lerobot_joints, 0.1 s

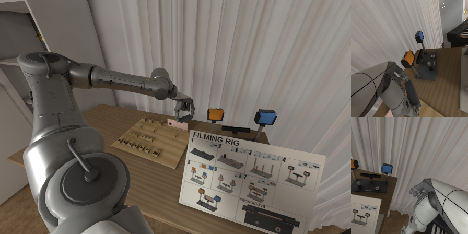R joints 69 57 -33 93 -101 83 -141, 649 -146 320, -10 28 -96, 98 21 -4, 104, tips 9 -10 133, 25 112 135, 7 113 135, -11 113 131. L joints 77 108 -83 126 87 -39 33, 548 446 214, -2 -12 -99, -98 18 0, 45, tips 12 -8 134, 17 -90 136, 7 -48 68, -11 -46 60. Torso joints 668. Base. Head 46 33. Camera 122 71 587, 58 61 -55, 72 -69 0
{"right_j1.pos": 69.1, "right_j2.pos": 57.1, "right_j3.pos": -32.9, "right_j4.pos": 93.2, "right_j5.pos": -100.8, "right_j6.pos": 82.8, "right_j7.pos": -140.9, "right_grip.pos": 100, "right_thumb_x.pos": 8.8, "right_thumb_y.pos": -10.0, "right_thumb_z.pos": 133.1, "right_index_x.pos": 24.9, "right_index_y.pos": 112.3, "right_index_z.pos": 134.9, "right_middle_x.pos": 6.5, "right_middle_y.pos": 112.7, "right_middle_z.pos": 135.3, "right_ring_x.pos": -11.4, "right_ring_y.pos": 113.1, "right_ring_z.pos": 131.3, "left_j1.pos": 77.0, "left_j2.pos": 107.9, "left_j3.pos": -82.9, "left_j4.pos": 126.5, "left_j5.pos": 87.3, "left_j6.pos": -39.2, "left_j7.pos": 33.0, "left_grip.pos": 43, "left_thumb_x.pos": 11.7, "left_thumb_y.pos": -8.4, "left_thumb_z.pos": 134.1, "left_index_x.pos": 16.5, "left_index_y.pos": -90.4, "left_index_z.pos": 135.5, "left_middle_x.pos": 6.9, "left_middle_y.pos": -48.3, "left_middle_z.pos": 67.6, "left_ring_x.pos": -10.8, "left_ring_y.pos": -46.5, "left_ring_z.pos": 60.1, "t1.pos": 667.7, "forward.pos": 0.0, "left.pos": 0.0, "turn_left.pos": 0.0, "pan.pos": 46.4, "tilt.pos": 32.8}

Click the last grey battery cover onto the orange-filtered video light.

{"right_j1.pos": 69.0, "right_j2.pos": 57.1, "right_j3.pos": -32.8, "right_j4.pos": 93.2, "right_j5.pos": -100.7, "right_j6.pos": 82.7, "right_j7.pos": -140.9, "right_grip.pos": 100, "right_thumb_x.pos": 8.8, "right_thumb_y.pos": -9.9, "right_thumb_z.pos": 133.1, "right_index_x.pos": 24.9, "right_index_y.pos": 112.2, "right_index_z.pos": 134.9, "right_middle_x.pos": 6.5, "right_middle_y.pos": 112.7, "right_middle_z.pos": 135.4, "right_ring_x.pos": -11.4, "right_ring_y.pos": 113.1, "right_ring_z.pos": 131.4, "left_j1.pos": 80.7, "left_j2.pos": 102.0, "left_j3.pos": -81.0, "left_j4.pos": 118.6, "left_j5.pos": 99.5, "left_j6.pos": -43.1, "left_j7.pos": 17.3, "left_grip.pos": 29, "left_thumb_x.pos": 12.6, "left_thumb_y.pos": -31.0, "left_thumb_z.pos": 132.1, "left_index_x.pos": 17.9, "left_index_y.pos": -69.2, "left_index_z.pos": 132.8, "left_middle_x.pos": 6.9, "left_middle_y.pos": -47.8, "left_middle_z.pos": 68.1, "left_ring_x.pos": -10.8, "left_ring_y.pos": -45.7, "left_ring_z.pos": 60.7, "t1.pos": 667.9, "forward.pos": 0.0, "left.pos": 0.0, "turn_left.pos": 0.0, "pan.pos": 46.3, "tilt.pos": 32.8}
